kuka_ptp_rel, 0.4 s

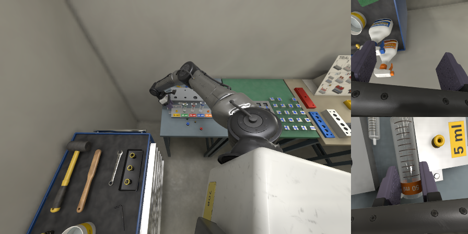R joints 66 53 -116 53 107 -84 -26, 392 -563 28, -61 2 -79, -30 92 26, 31. L joints 16 107 6 113 114 -103 25, 338 487 523, 0 0 -100, 0 100 0, 94. Torso joints 497. Base. Head -71 60. Camera 182 -63 770, 16 -48 -86, -95 -32 0

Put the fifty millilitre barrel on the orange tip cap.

R: PTP_REL {A1 2.25, A2 2.15, A3 0.17, A4 3.71, A5 -1.13, A6 -1.36, A7 1.67}
R: GRIP(22.0)
